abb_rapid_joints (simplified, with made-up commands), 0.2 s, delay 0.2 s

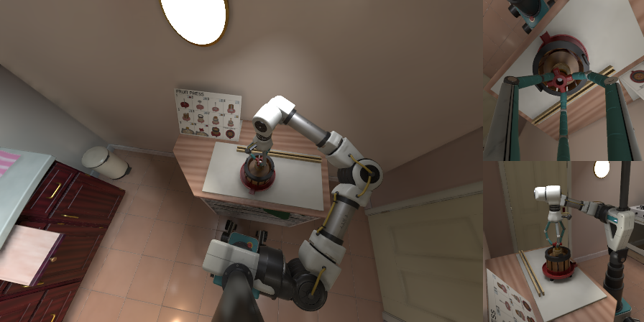R joints 113 20 -86 89 -74 102 -135, 481 28 228, 0 -3 -100, 90 44 -1, 42, tips 0 -28 199, 23 13 199, -24 14 199. Torso joints 301. Base. Camera 104 13 946, 43 13 -90, 28 -96 0
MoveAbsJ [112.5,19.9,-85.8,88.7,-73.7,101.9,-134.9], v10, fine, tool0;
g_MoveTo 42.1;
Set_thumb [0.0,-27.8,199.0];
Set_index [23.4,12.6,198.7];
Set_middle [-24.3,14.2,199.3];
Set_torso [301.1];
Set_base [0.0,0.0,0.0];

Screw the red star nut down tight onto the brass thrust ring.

MoveAbsJ [112.9,20.1,-86.3,88.5,-73.2,101.7,-126.8], v10, fine, tool0;
g_MoveTo 27.7;
Set_thumb [0.0,-12.4,195.0];
Set_index [7.3,3.5,193.7];
Set_middle [-6.4,-0.3,193.3];
Set_base [0.0,-0.1,0.0];
